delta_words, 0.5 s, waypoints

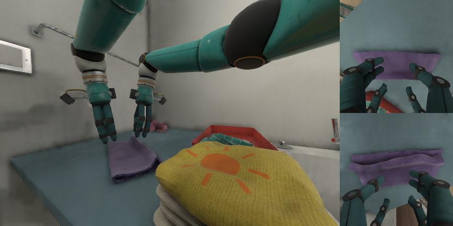R -107 78 383, -16 98 -8, 48 0 -88, 54, tips 0 -36 145, 12 36 146, -12 35 147. L -183 80 337, 16 98 9, -47 0 88, 55, tips 0 37 145, 12 -35 147, -12 -35 147. Base. Head -3 3. Camera 157, 0 5 100, 100 0 0

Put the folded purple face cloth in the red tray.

R right 7 down 48 away 4 tipnear 2 tipright 1 open 1t500500500i500500500m500500500 L right 7 down 47 away 4 tipnear 1 tipright 1 open 1t500500500i500499500m500500500 E501501
